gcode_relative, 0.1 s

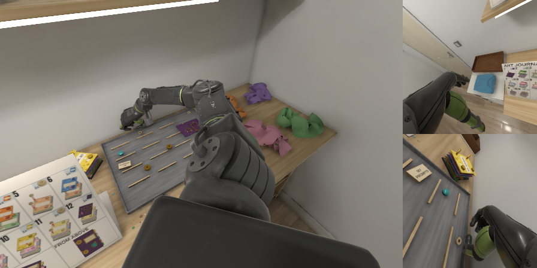R 509 -591 43, 16 -24 -96, 87 50 2, 10, tips 17 29 106, 18 65 108, 6 43 74, -10 40 66, -22 39 59. L 497 221 524, 0 0 -100, -100 0 0, 96, tips 15 12 123, 21 -106 124, 4 -106 125, -13 -107 122, -28 -104 102. Base. Head -75 45. Camera 44 -81 620, 18 -69 -70, -97 -26 0

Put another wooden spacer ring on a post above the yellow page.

T1 G91 G1 X-3.4 Y-3.9 Z-3.0 A-0.6 B0.2 C1.2 S10.1
